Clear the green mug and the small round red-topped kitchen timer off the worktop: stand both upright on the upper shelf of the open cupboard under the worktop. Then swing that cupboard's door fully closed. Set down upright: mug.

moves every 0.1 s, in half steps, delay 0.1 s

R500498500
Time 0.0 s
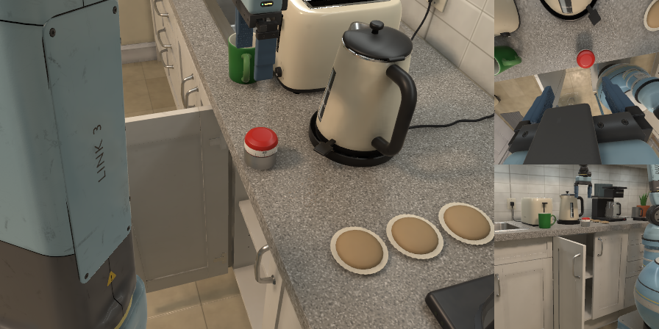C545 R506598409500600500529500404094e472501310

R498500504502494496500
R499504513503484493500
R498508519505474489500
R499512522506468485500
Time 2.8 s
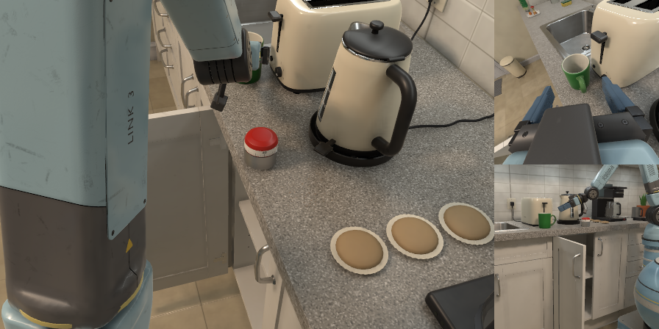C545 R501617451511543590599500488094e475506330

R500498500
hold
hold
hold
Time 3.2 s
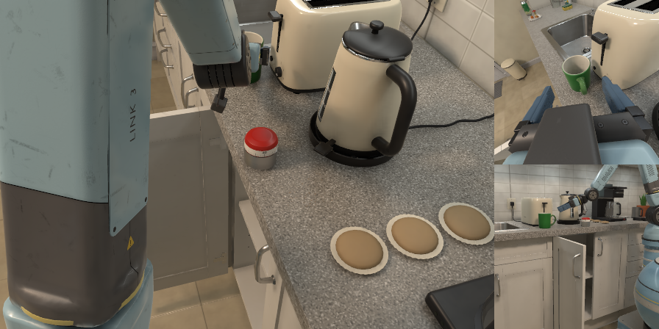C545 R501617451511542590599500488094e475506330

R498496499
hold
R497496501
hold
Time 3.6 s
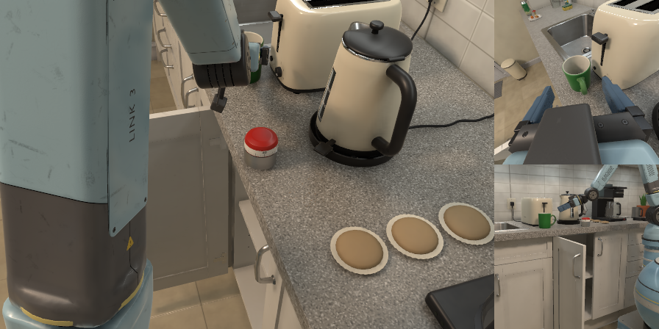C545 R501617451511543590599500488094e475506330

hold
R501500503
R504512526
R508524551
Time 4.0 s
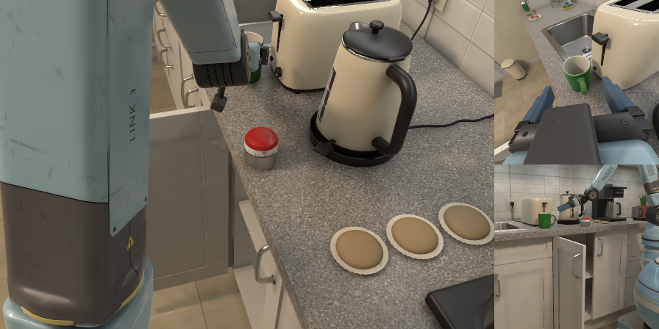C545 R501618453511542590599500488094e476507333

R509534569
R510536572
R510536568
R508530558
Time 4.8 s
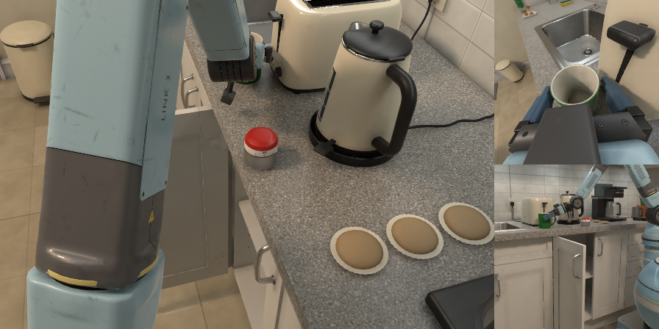C545 R504631476511543590599500488094e480519355

hold
hold
R499498497500500500460
R499498497500500500460
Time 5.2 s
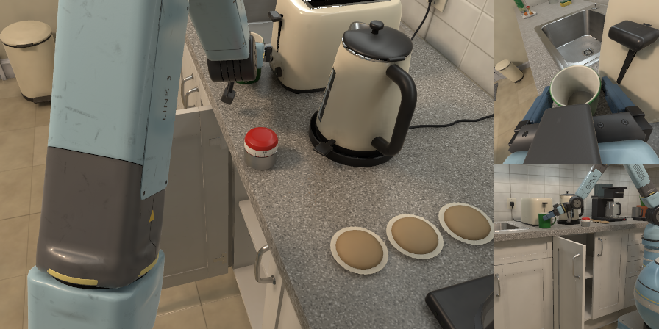C545 R504631476511543590599500488094e480519355

R498498499500500500460
R500498500500500500460
R500498500500500500460
R500498500500500500490
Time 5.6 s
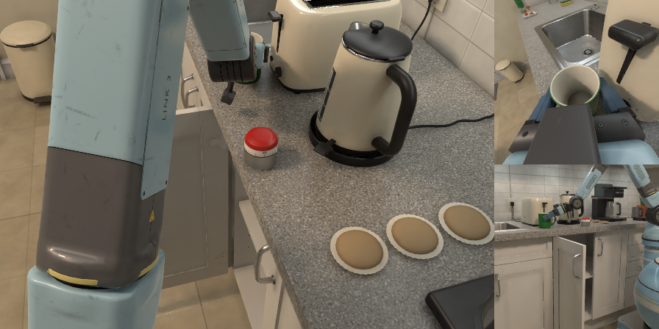C545 R504631476511543590599500488079e480519355

R496492498500500500490
R485468485500500500490
R472444468500504500500
R461440444502514501500
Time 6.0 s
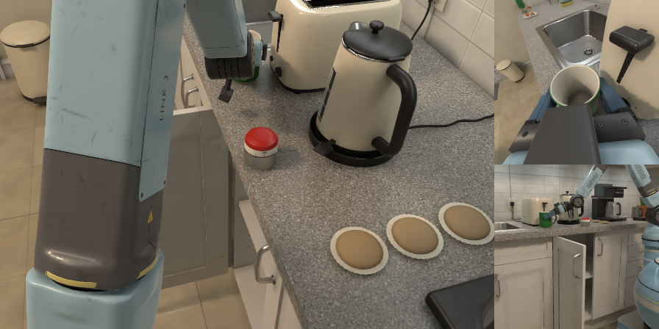C545 R501625472512543590599500487079e478515350

R457458429502526501500
R459474419501532498500
R464488417501536498500
R466494413500538500500
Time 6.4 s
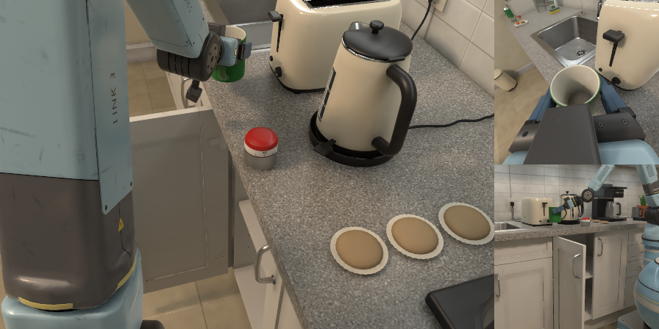C545 R493620456531542585594500466079e463508337

R465494411500540500500
R463494408500540500500
R462496407500540500500
R462506405500540500500e465494474
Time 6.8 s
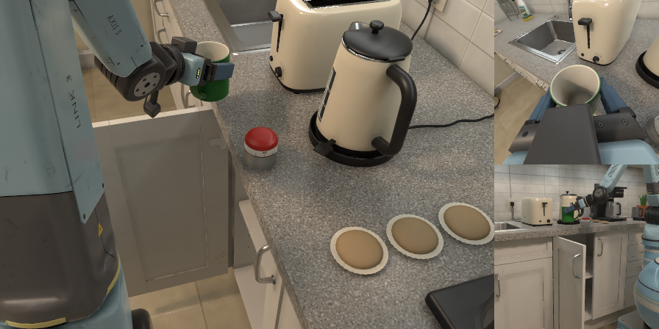C545 R485619436554542573580500440079e455505327

R462520405500540500500
R468546418500534500500
R477574438500528500500
R488598462500518500500
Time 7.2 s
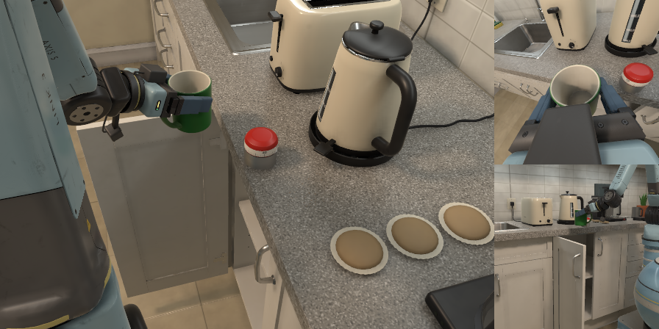C545 R479629419570542557563500422079e446508331

R496608485500508500500
R503612497e438568613
R504612500
R503610499498500499500
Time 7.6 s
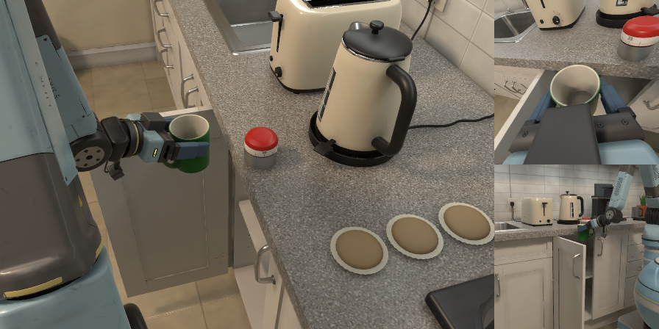C545 R479653417572542555560500420079e434522354

R506610501
R507608503
R514608504
R522606505
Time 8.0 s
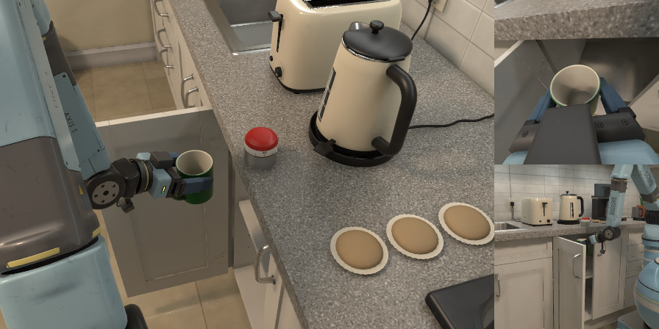C545 R481678418573542555560500420079e426543376

R532604507e490610585
R543598512e502608577
R550592515
R554584517
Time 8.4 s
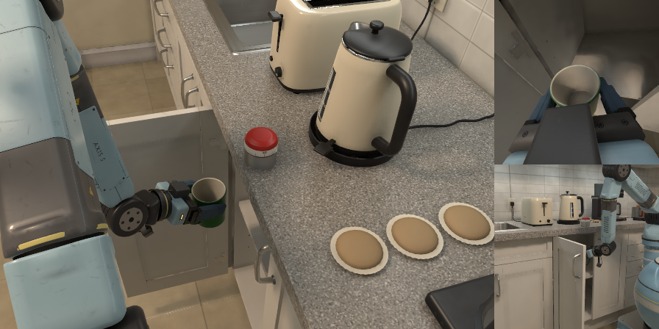C545 R490700421573542554560500420079e427566393

R550574515
R543560512
R534548508
R520528504
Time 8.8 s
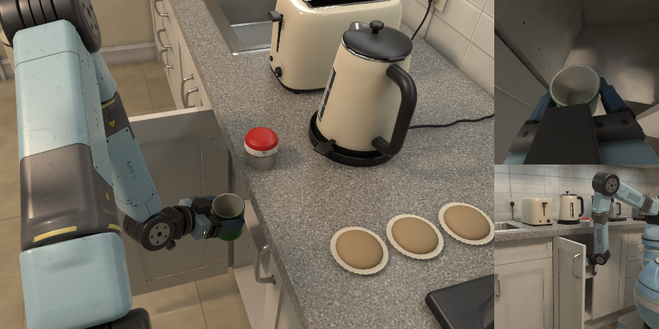C545 R499715424572542554560500420079e432582403

hold
hold
hold
R524502519
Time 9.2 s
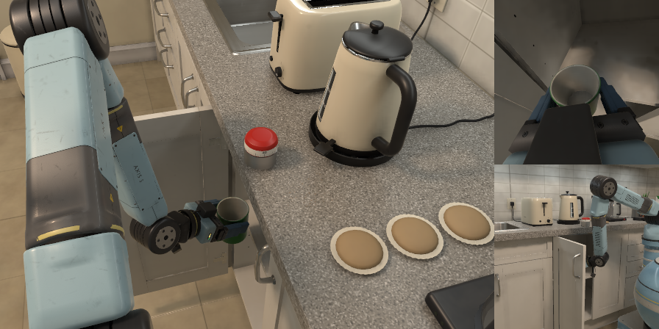C545 R500716424572542554560500420079e433583403

R552510540
R574514551
R577514555e551524518
R577514555e549524517
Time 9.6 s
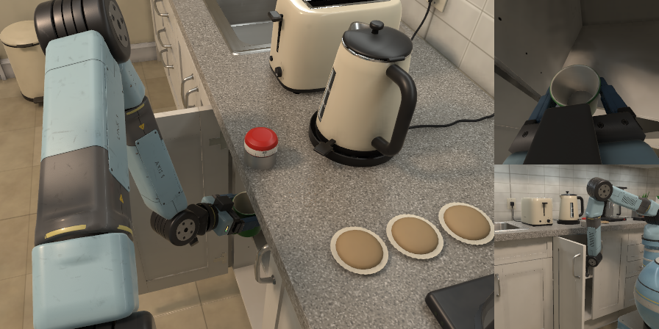C545 R514719434573542554560500420079e443587407

R568514549e548524514
R555520539e539530515
R538528527
R518530514
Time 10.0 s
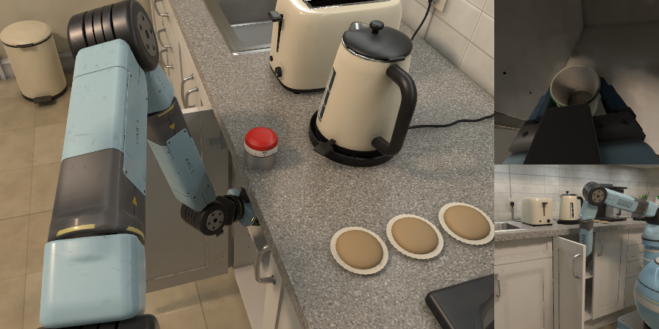C545 R526725443572542554560500420079e452593410

R505524504
R498512499
hold
hold
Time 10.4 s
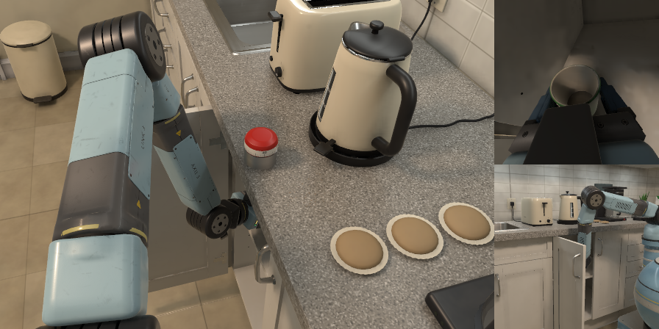C545 R527728444572542555560500420079e453597411

R498500499500500500515
hold
hold
hold
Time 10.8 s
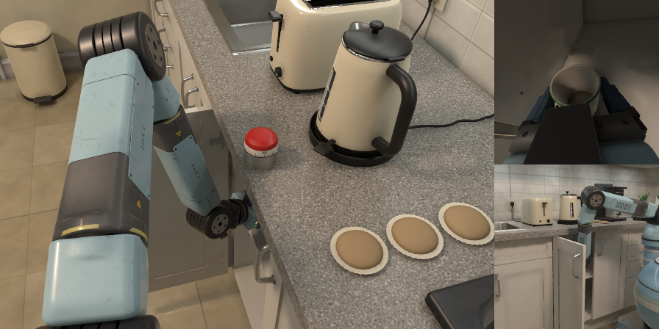C545 R527729444572542555560500420094e453597411

R501498498
hold
hold
hold
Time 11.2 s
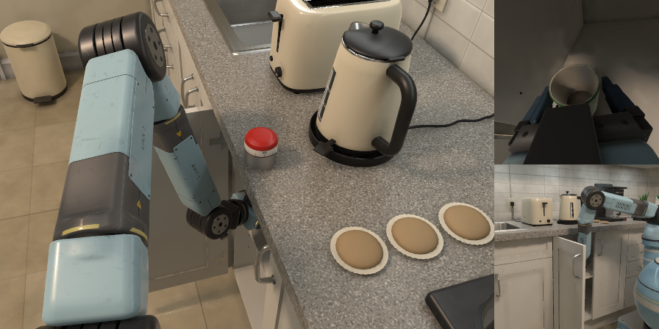C545 R527729444572542555560500420094e453597411

R471494481
R443490460
R423486445
R420484437
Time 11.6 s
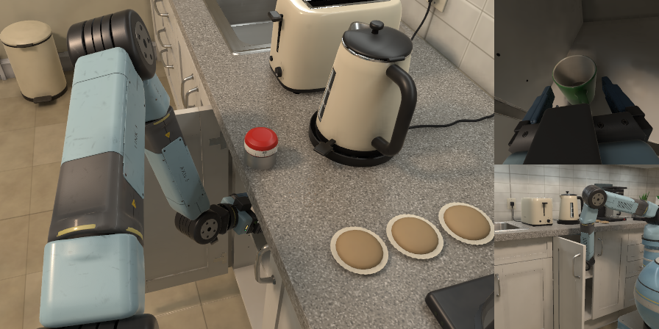C545 R517727436572542555560500420094e446595410

R414482437e433486484
R416480438e432484481
R419470436500504500500e439470476
R425456437499506502500e445454470
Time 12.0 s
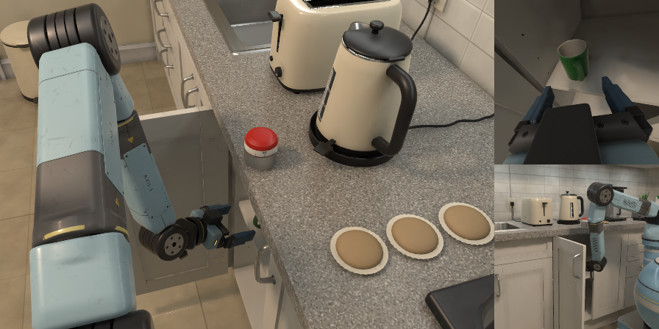C545 R499723422573542554560500420094e433590406

R434438441498508504500
R448422449498510504500
R465408459497514503500
R479400467497516503500
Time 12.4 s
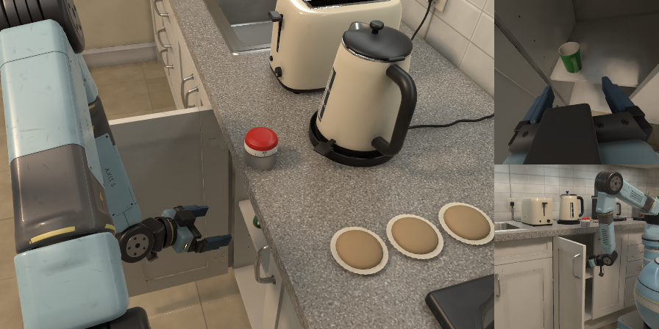C545 R488707411575545548554500416094e426572396

R493394475498516504500
R502392481498516504500
R507392483498518506500
R506392485498518506500
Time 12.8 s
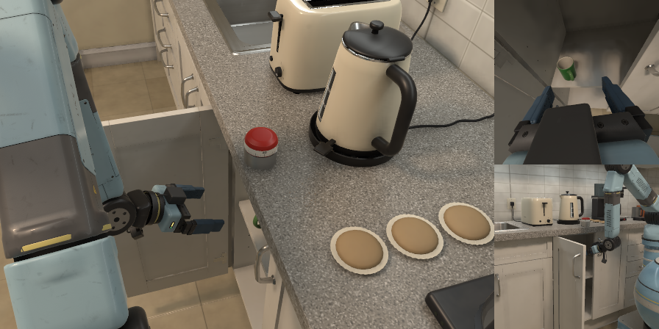C545 R487685406579549538543500410094e432545381

R506390485498516506500
R506390485498516504500
R508392486498518504500
R506392485498518504500
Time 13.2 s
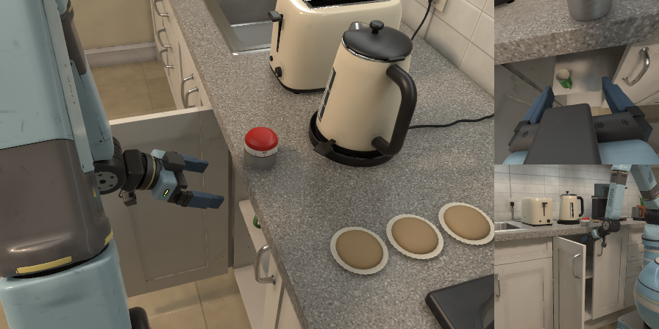C545 R489662403581552527532500405094e441523359

R506392485498516506500
R505394485498516506500e537438394
R506402487498516504500
R503412488499514502500
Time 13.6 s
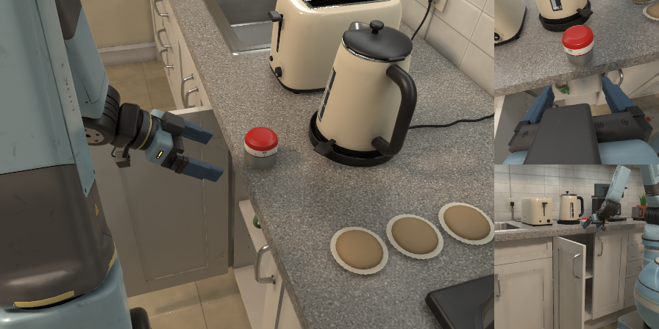C545 R490639400581556517521500402094e450509336

R505428489499510502500
R503442493499508502500
R502468496
R500488500500502500500
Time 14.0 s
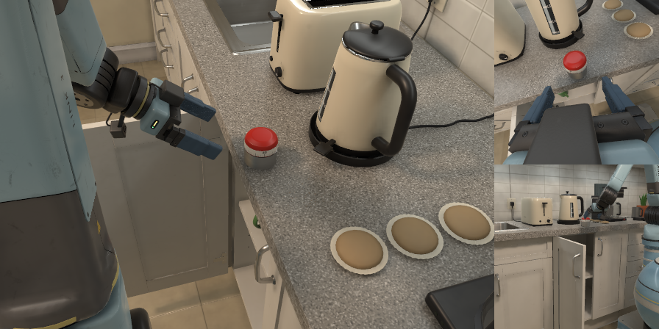C545 R491627398581557512515500401094e455505325

hold
R500498500
R504500500500500500493
R525512502
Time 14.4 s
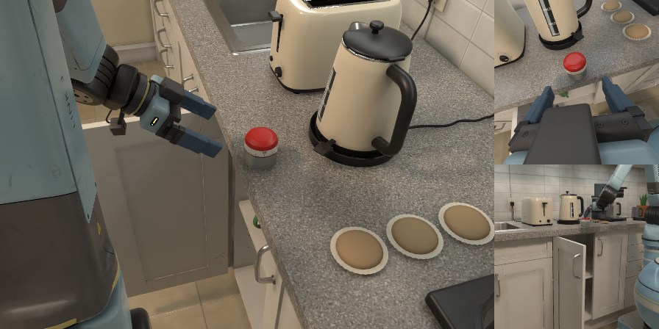C545 R491627398581558512514500401094e455505325

R551526507
R569536508
R573538508
R567534507
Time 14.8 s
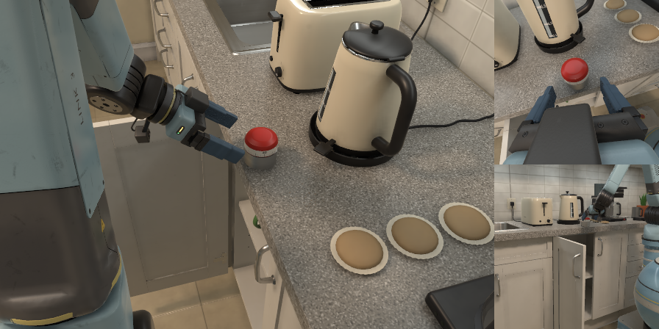C545 R504635400581558511514500401087e457507333

R558530508e502516540
R543524506
R531518505
R517508501
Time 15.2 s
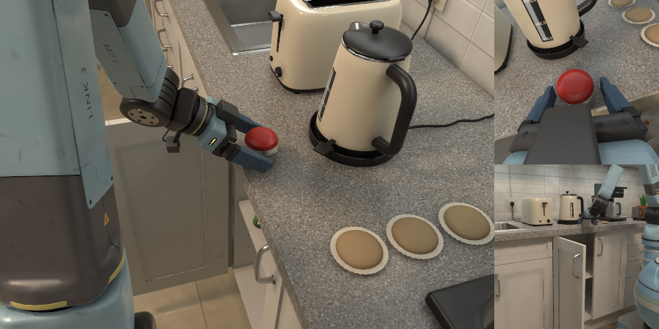C545 R514641401581558511514500401087e458510340

hold
hold
hold
R500496500501500498460
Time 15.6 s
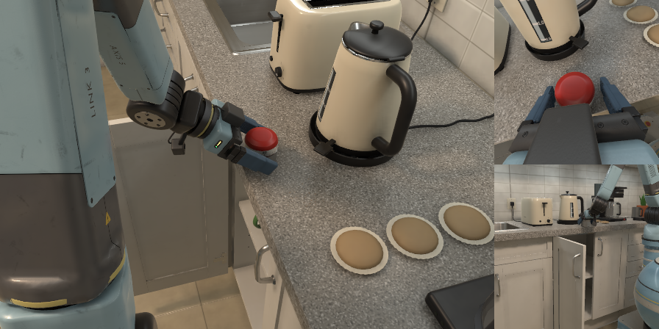C545 R515641401581558512514500401087e458510341

R500498500500500500460
R498498499500500500460
R498496499500500500460
R498498499500500500460
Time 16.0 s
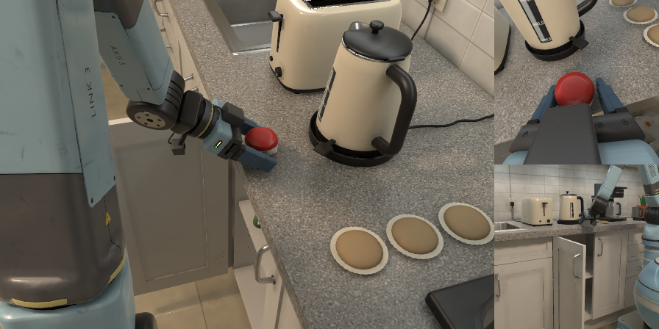C545 R515641401581557512514500401066e458510341

R500498500500500500460
R500498500500500500490
R500498500500500500490
R494482499500500500490
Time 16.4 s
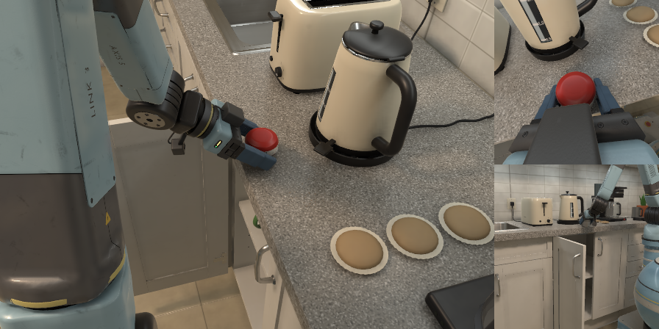C545 R515641401581557512514500401065e458510341

R481452498
R457440494
R428452491500498500500
R413484491
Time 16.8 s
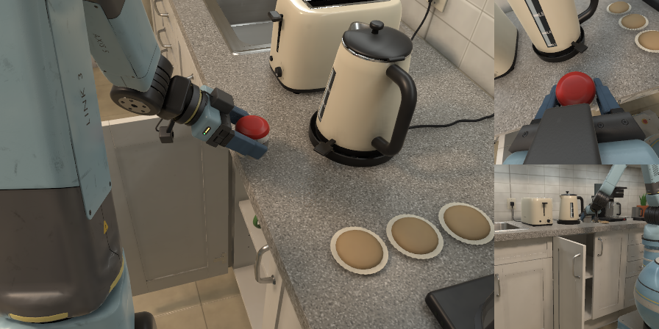C545 R506632400581558512515500401065e458506330

R411522490501496498500
R429560493
R456586496500498500500e454538582
R479602498499498502500
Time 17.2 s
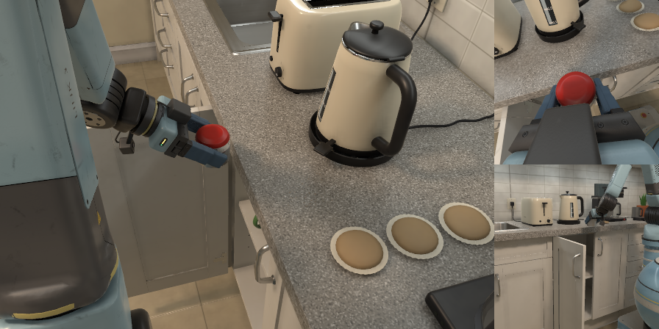C545 R491643399581557514517500401065e450511340

R490604498
R498604499
R500604500
R500604500500498500500e460582598
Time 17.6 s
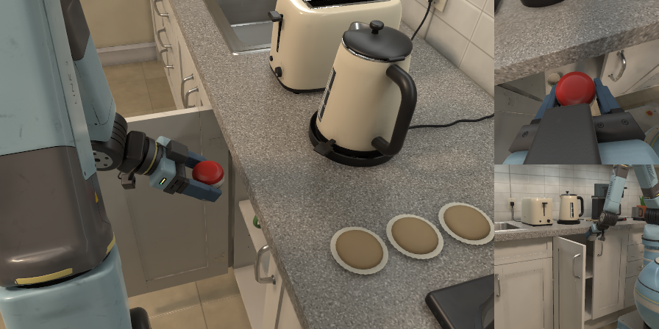C545 R490666399581557515518500402065e442525362

R500604500e458590593
R502604501
R506604502
R514602504500498500500
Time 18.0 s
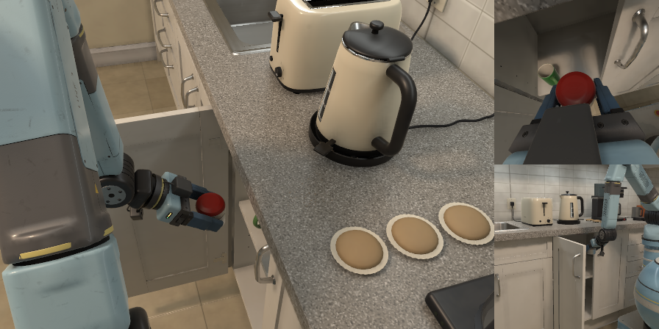C545 R491690399581557515518500402065e434545382

R525600507
R535596511
R540592513e511600561
R545586513e515592552
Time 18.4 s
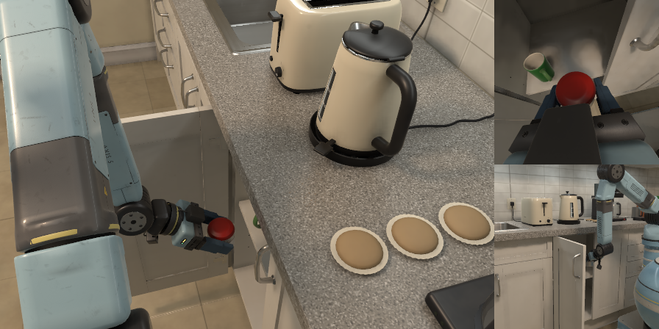C545 R498711401581557516519500402065e434568397

R545576513e522582544
R538562512e522568534
R531550509e519556526
R519532506e513538516
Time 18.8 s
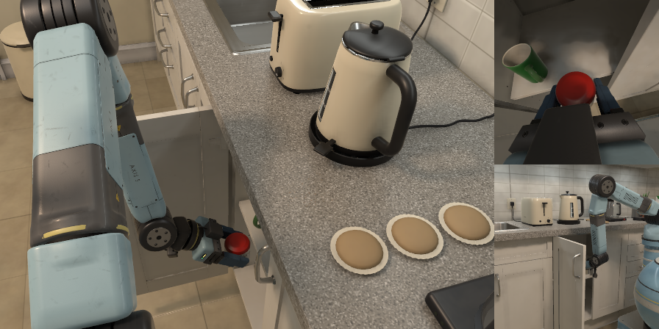C545 R507726404581557516519500402065e438584405

R507512503e506516507
Re502502501
hold
hold
hold
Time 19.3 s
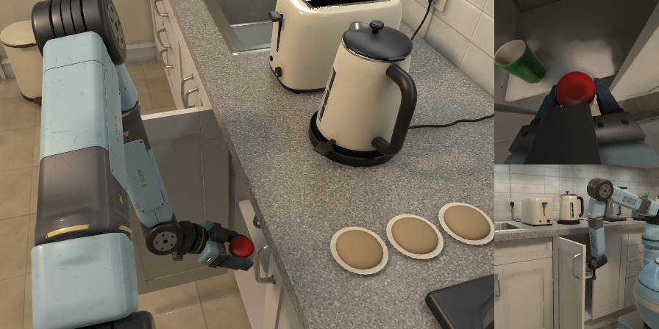C545 R508728404581557516519500402065e439586406

R531502505
R561506511
R581510515
R584510517
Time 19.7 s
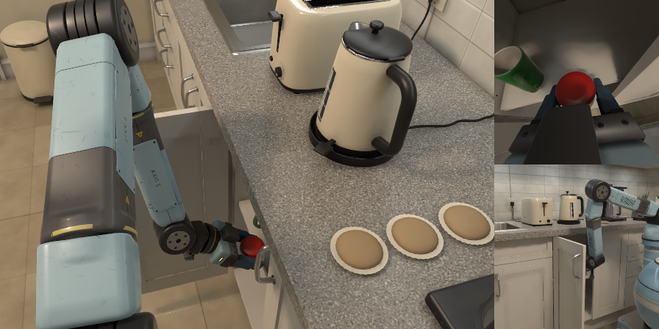C545 R519730406581557516519500402065e447588408

R587510516
R576512515
R556520511e537528510
R536526507e524534510
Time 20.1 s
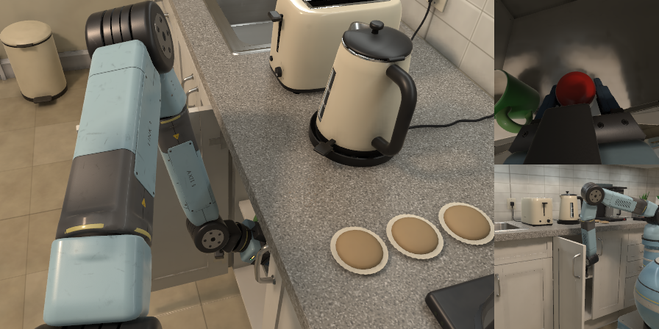C545 R535734409581557516519500402065e459593411

R518526503e514532508
R508522501e508526506
R500512500e503516503
Re500506500
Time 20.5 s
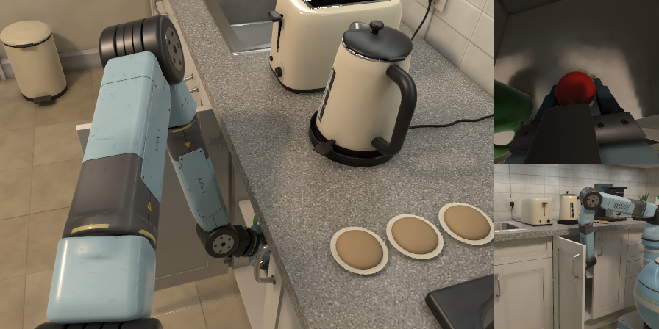C545 R538739410581557516519500402065e461599412

hold
hold
R498502499499500502529
hold
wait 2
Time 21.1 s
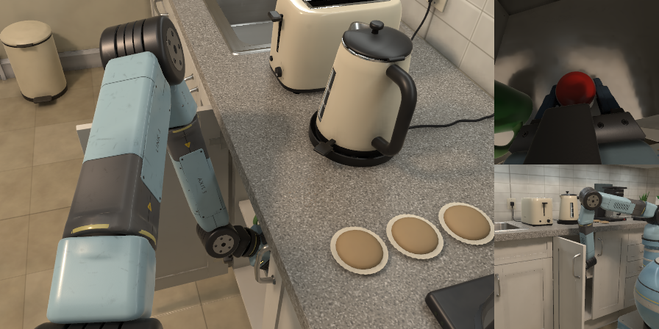C545 R537739410580557516519500402073e461599412

hold
hold
hold
hold
